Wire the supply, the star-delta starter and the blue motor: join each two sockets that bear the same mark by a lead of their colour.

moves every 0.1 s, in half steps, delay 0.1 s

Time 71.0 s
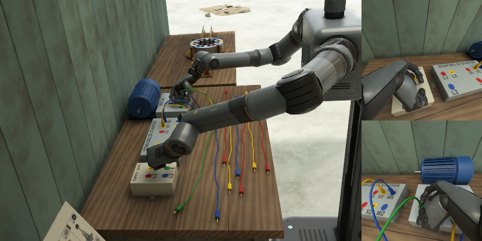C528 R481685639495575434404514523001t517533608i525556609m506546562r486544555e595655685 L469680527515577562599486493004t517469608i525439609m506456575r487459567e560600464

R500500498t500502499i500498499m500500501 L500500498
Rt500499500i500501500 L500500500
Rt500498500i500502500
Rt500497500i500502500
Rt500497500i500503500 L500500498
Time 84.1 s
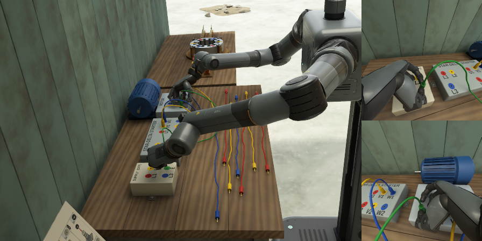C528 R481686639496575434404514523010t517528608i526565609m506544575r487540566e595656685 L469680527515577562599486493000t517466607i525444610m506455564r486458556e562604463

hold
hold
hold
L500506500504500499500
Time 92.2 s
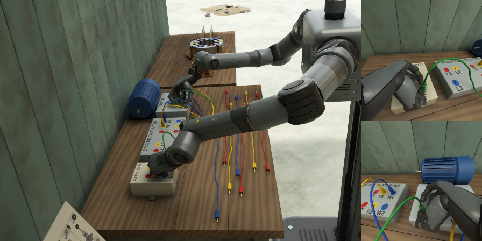C528 R481686639496575434404514523010t517528608i526565609m506544575r487540566e595656685 L469686526514577563599487493000t514467609i525445608m506456569r487460562e560607463

Lt509471479m500500497r500500497
L502506500t506478486i498518487m500500498r500500498
L502502500t502493497i500506497m500500501r500500501
L500498498t500501500i500499500
L501490498t500502500
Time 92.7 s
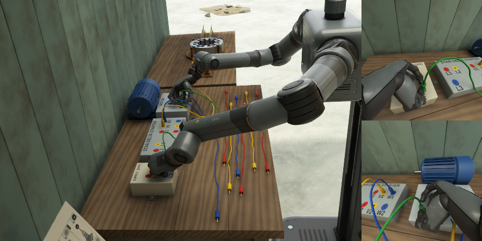C528 R481686639496575434404514523010t517528608i526565609m506544575r487540566e595656685 L469687526515577563599487493000t514466609i525445608m506456566r487460559e560607463

L502480500t500503500i500498500
L502472501t500503500i500497500
L502474501t500504500i500496500
hold
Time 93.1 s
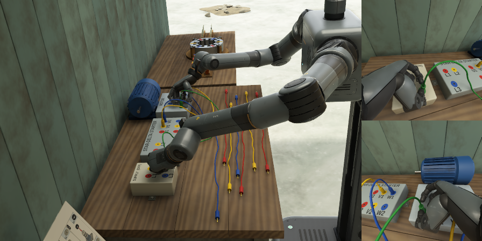C528 R481686639496575434404514523010t517528608i526565609m506544575r487540566e595656685 L469683526515577563599486493003t514469609i525442609m506456568r487460561e561605463

L500496500t501501500m500500503r500500502
Lt502499499m500500505r500500504
Lt502498499m500500505r500500505
L499500502t502498499m500500504
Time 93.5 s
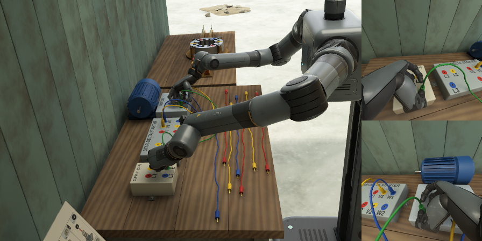C528 R481686639496575434404514523010t517528608i526565609m506544575r487540566e595656685 L469681526515577563599486493006t515471608i525439609m506457571r487460562e562604462

Lr500500502
L500500500t501495500i499505500r500500501
Lr500500501
L500502500
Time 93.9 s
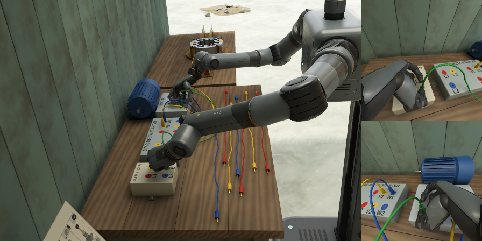C528 R481686639496575434404514523010t517528608i526565609m506544575r487540566e595656685 L469681526515577563599486493004t517469607i525440609m506457574r487460566e562604462

Lt500497500i499505500
L500508500t501492496i499509495m500500499r500500499
L500520500t504481489i499517487m500500497r500500497
L502532500t506472481i498524478
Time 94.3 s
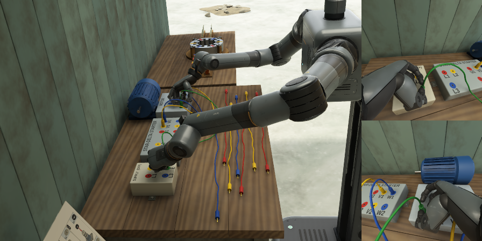C528 R481686639496575434404514523010t517528608i526565609m506544575r487540566e595656685 L469682526515577563599487493000t517466608i525444610m506457574r487460567e561604463

L504538499i498524479m500500497r500500497
L504536501t506470480i498524481m500500497r500500497e491508504
L504524501m500500497r500500497
Lt507471480i498524481m500500497r500500497
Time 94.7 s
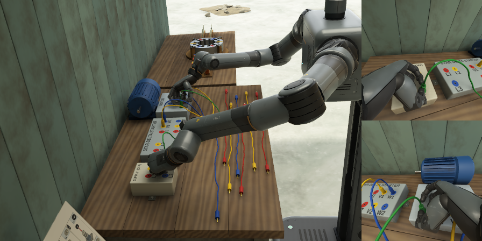C528 R481686639496575434404514523010t517528608i526565609m506544575r487540566e595656685 L469686526514576563599487494000t516467609i525445608m506456571r487460563e560606463

L505516503
L503516503m500500497r500499497
L501516504
L500516502
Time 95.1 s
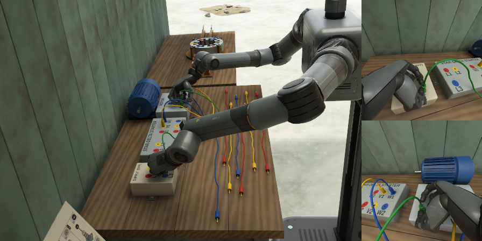C528 R481686639496575434404514523010t517528608i526565609m506544575r487540566e595655685 L469686526514577563599487494000t516467609i525445608m506456567r487459559e560606463

L502516500m500499498r500499498
hold
hold
L504516501
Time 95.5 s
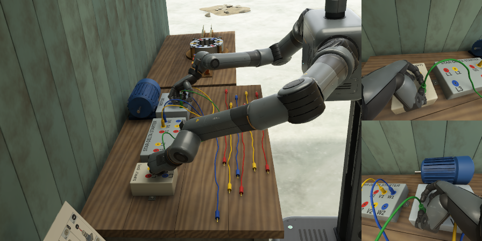C528 R481685639496575434404514523010t517528608i526565609m506544575r487540566e595655685 L469686526514576563599487494000t516467609i525445608m506456565r487458557e560606463

hold
R498502500
R498502499
hold
Lt506472481m500500499r500499500
L502512500t503485492i499513492
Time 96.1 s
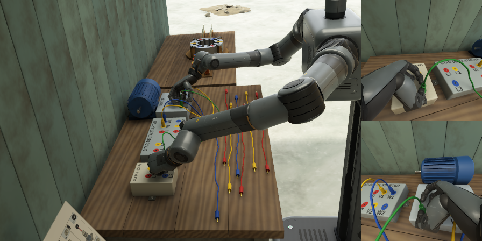C528 R481686639495575434404514523010t517528608i526565609m506544575r487540566e595655685 L469686526514577563599487494000t516467609i525445608m506455564r486458556e560606463

L501504498t500501500i500501500m500500501r500501500
L501496498i500499500m500500501r500501500
L502488500t500502500i500498500
L502480501t500503500i500497500
